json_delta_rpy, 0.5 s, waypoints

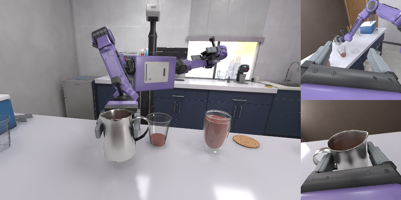R 719 -453 1078, 89 -42 -18, -43 -90 -3, 82. L 408 116 1283, 15 -99 -7, -91 -11 -40, 94. Camera 1051 -540 1259, -85 45 -28, 46 89 3

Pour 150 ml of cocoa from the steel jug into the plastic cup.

{"right": {"position": {"x": -30.0, "y": 70.3, "z": 70.8}, "rotation": {"roll": 8.1, "pitch": -2.4, "yaw": 5.2}, "grip": 0.77}, "left": {"position": {"x": -1.1, "y": 0.8, "z": 0.2}, "rotation": {"roll": 0.0, "pitch": -0.1, "yaw": 0.0}}}
